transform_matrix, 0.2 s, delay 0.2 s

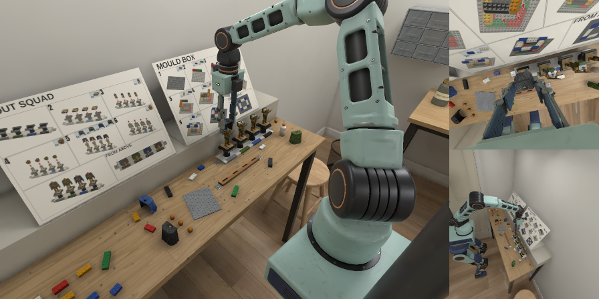R 550 -114 173, 0 1 -100, 10 -99 -1, 45. Base. Camera -35 394 635, 60 -51 -61, -64 -77 1
matrix: 0.995 0.105 0.000 0.550 0.105 -0.994 0.008 -0.114 0.001 -0.008 -1.000 0.173; gripper: 0.045
base: 0.000 0.000 0.000

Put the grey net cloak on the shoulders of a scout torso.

matrix: 0.992 0.122 -0.026 0.550 0.122 -0.993 0.001 -0.113 -0.026 -0.004 -1.000 0.150; gripper: 0.036
